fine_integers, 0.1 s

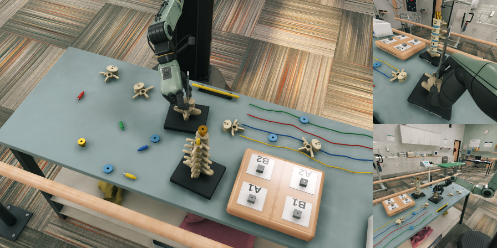R 628 133 87, 3 46 -89, 100 2 4, 15, tips 22 32 129, 23 79 131, 8 54 76, -14 52 67. Base. Camera 1452 271 1097, -58 -10 -81, -18 98 1
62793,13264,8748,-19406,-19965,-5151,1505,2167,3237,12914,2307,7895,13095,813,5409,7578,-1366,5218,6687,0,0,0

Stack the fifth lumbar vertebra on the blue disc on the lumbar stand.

62798,13267,8938,-19408,-19968,-5166,1660,2138,3142,12912,2318,7973,13085,816,5370,7599,-1364,5221,6679,1,0,0
